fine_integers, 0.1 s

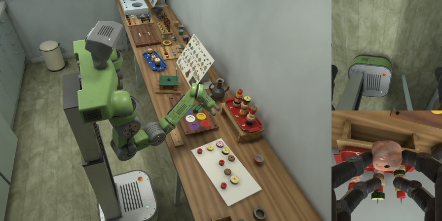R 605 -50 1115, 55 15 -82, -27 96 -1, 30, tips 18 -22 146, 18 23 146, -18 16 144, -18 -15 145. L 95 750 1008, 0 0 -100, 100 10 0, 126, tips 18 74 147, 18 -74 147, -18 -74 147, -18 74 147. Base. Camera 38 -951 2141, 21 67 -71, 96 -29 0
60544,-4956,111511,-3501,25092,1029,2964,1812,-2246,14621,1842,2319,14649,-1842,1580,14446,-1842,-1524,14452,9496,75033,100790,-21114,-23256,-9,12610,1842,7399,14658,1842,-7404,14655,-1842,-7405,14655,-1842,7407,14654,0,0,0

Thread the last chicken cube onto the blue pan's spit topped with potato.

59752,-2348,113341,-3287,25129,946,1469,1811,-1711,14476,1842,1600,14475,-1842,1634,14447,-1842,-1549,14463,9518,75011,100797,-21114,-23256,-10,12610,1842,7401,14657,1842,-7409,14653,-1842,-7409,14653,-1842,7409,14653,2,4,0
